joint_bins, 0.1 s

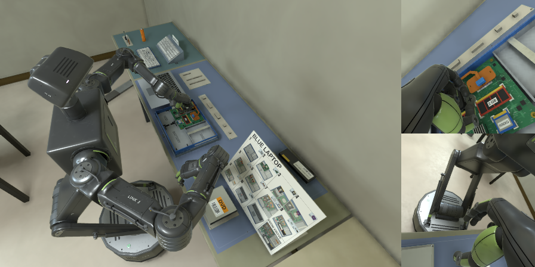R joints 98 52 -107 102 128 -90 -110, 352 -222 896, 0 0 -100, -91 41 0, 56, tips 15 11 124, 24 82 126, 6 83 125, -10 40 66, -22 39 60. L joints 83 62 -97 126 -137 73 -100, 452 230 862, 0 0 -100, -99 -11 0, 6, tips 18 -31 107, 18 -60 109, 7 -44 66, -9 -41 59, -21 -40 54. Torso joints 367. Base. Camera 275 -644 1737, 18 61 -77, 95 -31 -2

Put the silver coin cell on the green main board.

128 128 128 128 128 128 128 150 128 128 128 128 128 128 128 128 128 128 128 128 128 128 128 126 142 127 137 125 124 125 0 128 128 128 128 128 128 128 128 128 128 128 128 128 128 128 128 128 128 128
